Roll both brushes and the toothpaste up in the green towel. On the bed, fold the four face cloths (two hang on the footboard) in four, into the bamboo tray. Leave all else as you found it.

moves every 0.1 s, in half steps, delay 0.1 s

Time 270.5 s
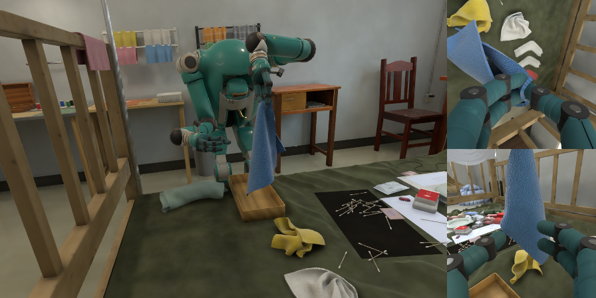C518 R495566479582500443443500418035t500473645i512525647m488526646e474571582 L532527455506578438520438424000t500508646i512498646m488498647e585488540

hold
hold
hold
hold
hold
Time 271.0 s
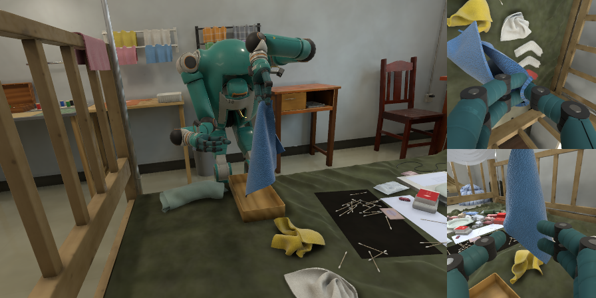C518 R495566479582500443443500418035t500473645i512525647m488526646e474571582 L532527455506578438520438424000t500508646i512498646m488498647e585488540

hold
hold
hold
hold
hold
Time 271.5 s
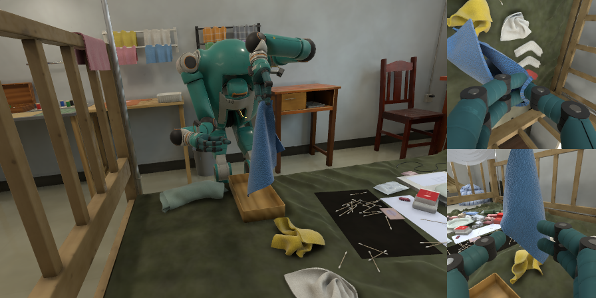C518 R495566479582500443443500418035t500473645i512525647m488526646e474571582 L532527455506578438520438424000t500508646i512498646m488498647e585488540

hold
hold
hold
hold
hold
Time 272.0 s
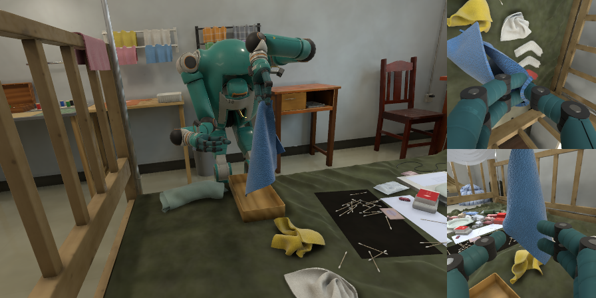C518 R495566479582500443443500418035t500473645i512525647m488526646e474571582 L532527455506578438520438424000t500508646i512498646m488498647e585488540

hold
hold
hold
hold
hold
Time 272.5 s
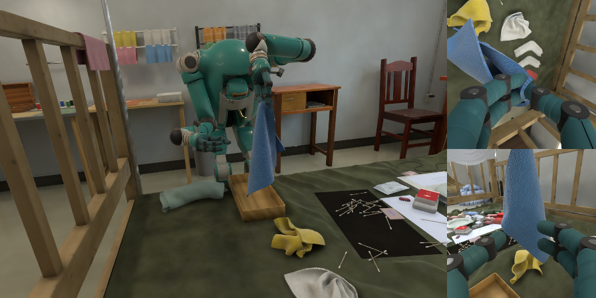C518 R495566479582500443443500418035t500473645i512525647m488526646e474571582 L532527455506578438520438424000t500508646i512498646m488498647e585488540

hold
hold
hold
hold
hold
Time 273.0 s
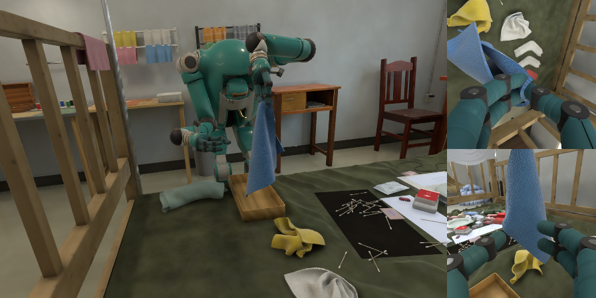C518 R495566479582500443443500418035t500473645i512525647m488526646e474571582 L532527455506578438520438424000t500508646i512498646m488498647e585488540

hold
hold
hold
hold
hold
hold
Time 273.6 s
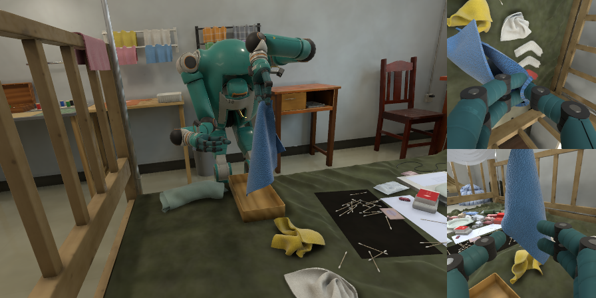C518 R495566479582500443443500418035t500473645i512525647m488526646e474571582 L532527455506578438520438424000t500508646i512498646m488498647e585488540

hold
hold
hold
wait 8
L502500502503496504500
L503500504505490507500
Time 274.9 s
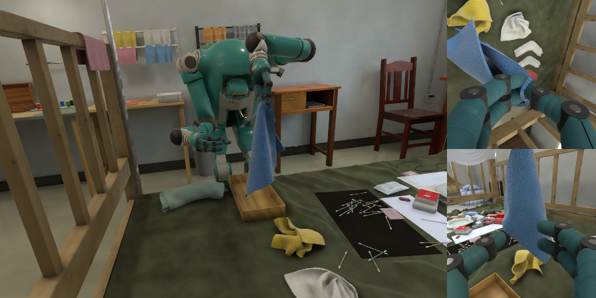C518 R495566479582500443443500418035t500473645i512525647m488526646e474571582 L532527455506579438520439424000t500508646i512498646m488498647e585488540

L503500504508480513500
L503500506511474517500
L505498507513472518500
L505498507513472518500
L505498505511472519500
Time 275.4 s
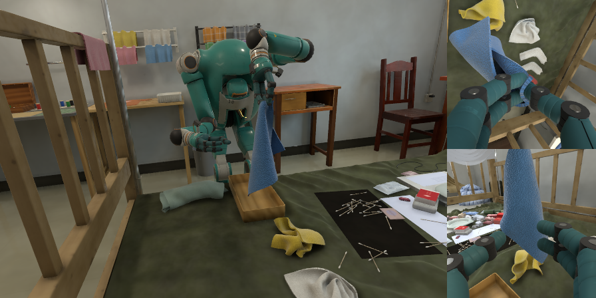C518 R495566479582500443443500418035t500473645i512525647m488526646e474571582 L533527457507584446541448425000t500507646i512498646m488498647e583488540

L505500505511472519500
L505500507513472518500
L505500507513472518500
L505500505511472519500
L507500505511470519500
